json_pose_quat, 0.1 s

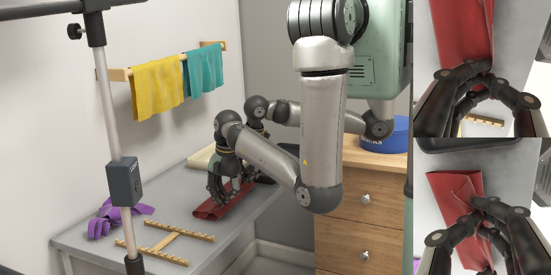R 432 -65 818, 19 2 -98, -98 0 -19, 0, tips 0 -9 145, 23 -4 143, 0 7 148, -23 -3 145. L 431 92 816, 18 0 -98, -98 -1 -18, 0, tips 0 11 145, 23 2 145, 0 -6 148, -23 6 142. Base. Camera -245 1092 1393, 55 -78 -31, -83 -55 -9
{"right": {"position": [0.432, -0.065, 0.818], "rotation": [0.071, -0.704, 0.704, -0.061], "gripper": 0.000, "thumb": [0.000, -0.009, 0.145], "index": [0.023, -0.004, 0.143], "middle": [0.000, 0.007, 0.148], "ring": [-0.023, -0.003, 0.145]}, "left": {"position": [0.431, 0.092, 0.816], "rotation": [0.061, -0.709, 0.699, -0.064], "gripper": 0.000, "thumb": [0.000, 0.011, 0.145], "index": [0.023, 0.002, 0.145], "middle": [0.000, -0.006, 0.148], "ring": [-0.023, 0.006, 0.142]}, "base": [0.000, 0.000, 0.000]}

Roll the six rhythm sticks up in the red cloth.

{"right": {"position": [0.430, -0.066, 0.814], "rotation": [0.071, -0.703, 0.705, -0.060], "thumb": [0.000, 0.006, 0.137], "index": [0.023, -0.005, 0.142], "middle": [0.000, -0.007, 0.142], "ring": [-0.023, -0.009, 0.142]}, "left": {"position": [0.429, 0.093, 0.811], "rotation": [0.060, -0.709, 0.700, -0.063], "thumb": [0.000, -0.005, 0.137], "index": [0.023, 0.007, 0.142], "middle": [0.000, 0.007, 0.142], "ring": [-0.023, 0.007, 0.142]}}
